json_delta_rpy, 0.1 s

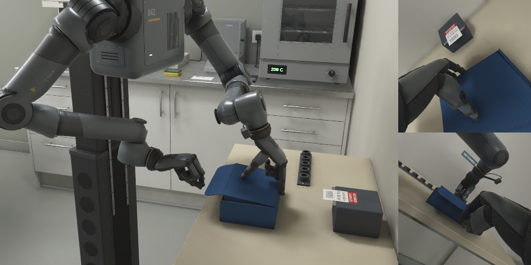R 283 -69 49, 63 12 -77, 76 14 64, 0, tips 12 44 120, 23 46 122, 6 44 68, -13 41 60. L 453 -17 71, -27 -5 -96, -92 -29 28, 68, tips 17 11 122, 29 -103 124, 6 -43 75, -13 -40 67. Base. Camera 757 -1067 613, -41 85 -35, 90 44 1

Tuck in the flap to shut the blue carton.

{"right": {"position": {"x": 1.9, "y": 0.3, "z": -1.9}, "rotation": {"roll": 0.0, "pitch": -0.7, "yaw": 0.0}, "thumb": {"thumb_x": -0.6, "thumb_y": -0.9, "thumb_z": -0.4}}, "left": {"position": {"x": 0.4, "y": 0.4, "z": 0.1}, "grip": 0.70}}
